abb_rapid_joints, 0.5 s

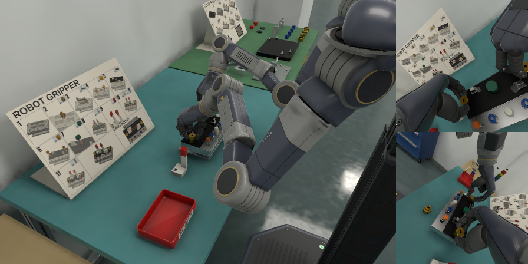R joints -35 37 53 79 8 -110 -97, 473 -82 99, 0 0 -100, 0 100 0, 16, tips 15 31 124, 25 63 126, 6 62 125, -10 40 62, -21 40 56. L joints 39 39 -90 103 7 -82 63, 473 79 100, 0 -1 -100, -100 -7 0, 16, tips 15 -30 124, 24 -62 125, 6 -62 125, -10 -43 56, -22 -42 51. Torso joints 674. Base. Camera 125 748 701, 35 -71 -62, -90 -44 1
T_ROB_R: MoveAbsJ [-35.2,37.2,52.6,79.2,8.3,-110.2,-97.2], vmax, fine, tool0;
T_ROB_R: g_MoveTo 16.3;
T_ROB_R: Set_thumb [15.1,31.3,124.0];
T_ROB_R: Set_index [24.8,62.6,126.2];
T_ROB_R: Set_middle [5.8,62.5,125.2];
T_ROB_R: Set_ring [-9.7,40.3,62.4];
T_ROB_R: Set_little [-21.1,40.0,56.2];
T_ROB_L: MoveAbsJ [38.8,39.5,-89.8,102.7,7.3,-82.3,63.0], vmax, fine, tool0;
T_ROB_L: g_MoveTo 16.4;
T_ROB_L: Set_thumb [14.8,-30.4,123.9];
T_ROB_L: Set_index [23.5,-61.8,125.4];
T_ROB_L: Set_middle [5.5,-61.7,125.2];
T_ROB_L: Set_ring [-9.7,-42.5,55.9];
T_ROB_L: Set_little [-21.8,-41.7,51.0];
Set_torso [673.5];
Set_base [0.0,0.0,0.0];

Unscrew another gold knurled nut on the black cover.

T_ROB_R: MoveAbsJ [-15.7,37.1,21.1,67.9,24.1,-115.5,-103.7], vmax, fine, tool0;
T_ROB_R: g_MoveTo 1.9;
T_ROB_R: Set_thumb [16.0,42.3,121.0];
T_ROB_R: Set_index [22.3,52.8,123.4];
T_ROB_R: Set_middle [5.9,56.6,122.5];
T_ROB_R: Set_ring [-9.6,41.2,56.7];
T_ROB_R: Set_little [-21.2,41.0,52.3];
T_ROB_L: MoveAbsJ [25.1,37.1,-80.6,97.5,-0.3,-97.7,81.2], vmax, fine, tool0;
T_ROB_L: g_MoveTo 2.0;
T_ROB_L: Set_thumb [16.1,-44.3,120.0];
T_ROB_L: Set_index [22.5,-53.8,122.4];
T_ROB_L: Set_middle [6.4,-55.7,123.2];
T_ROB_L: Set_ring [-9.8,-42.7,55.6];
T_ROB_L: Set_little [-21.4,-41.7,51.0];
Set_base [-0.2,-0.1,0.0];
